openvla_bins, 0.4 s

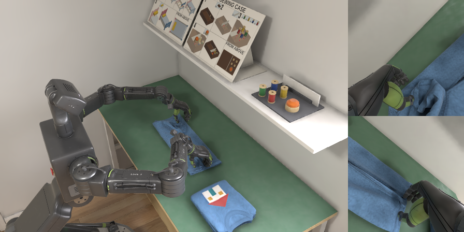R 123 229 1716, 6 80 60, 90 -31 32, 37, tips 15 21 124, 21 73 125, 4 73 125, -12 73 122, -28 75 109. L 48 23 1994, 6 80 59, -95 22 -21, 37, tips 15 -21 124, 21 -73 125, 4 -72 126, -12 -73 122, -27 -75 109. Base. Camera 1239, -6 -81 -59

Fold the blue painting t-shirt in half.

126 115 114 127 115 119 99 128 128 128 128 128 128 128 128 128 128 128 128 128 128 128 132 115 112 128 137 135 98 128 128 128 128 128 128 128 128 128 128 128 128 128 128 128 128 128 128
